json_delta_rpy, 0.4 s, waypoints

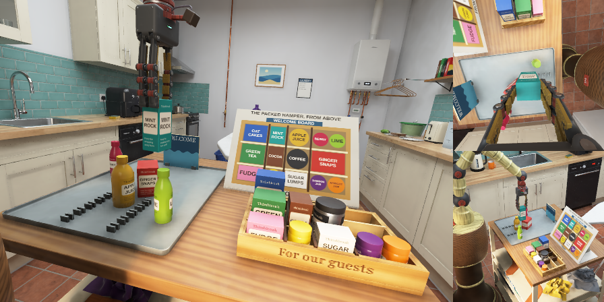R 500 -83 285, 0 2 -100, -100 7 0, 53. Base. Camera 39 -360 288, 95 22 -22, 24 -97 7

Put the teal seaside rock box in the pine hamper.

{"arm": {"position": {"x": 25.7, "y": -151.3, "z": 2.8}, "rotation": {"roll": -0.7, "pitch": -0.2, "yaw": 2.3}, "grip": 0.36}, "base": {"forward": 0.1, "left": -0.1, "turn_left": 0.0}}
